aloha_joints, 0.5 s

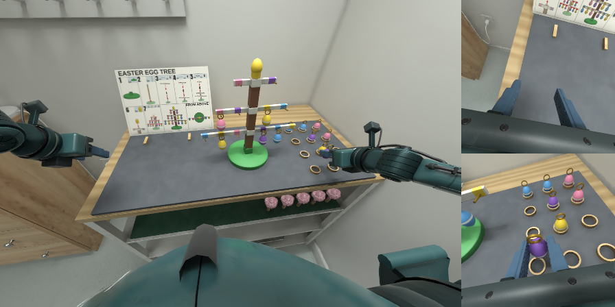R joints 97 98 -117 127 28 -34 62, 449 -408 964, 81 0 -59, 0 -100 0, 29. L joints 72 78 -67 122 65 -71 46, 478 339 1026, 57 0 -82, -1 -100 0, 56. Torso joints 409. Base. Camera 110 -12 1340, 71 -10 -70, -14 -99 0
[1.255, 1.366, -1.176, 2.132, 1.143, -1.240, 0.795, 0.51, 1.687, 1.716, -2.047, 2.217, 0.494, -0.596, 1.082, 0.26, 0.409, 0.000, 0.000, 0.000]

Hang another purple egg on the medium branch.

[1.255, 1.366, -1.176, 2.132, 1.144, -1.239, 0.794, 0.51, 1.705, 1.410, -1.960, 2.370, 0.461, -0.967, 1.358, 0.00, 0.409, 0.000, 0.000, 0.000]
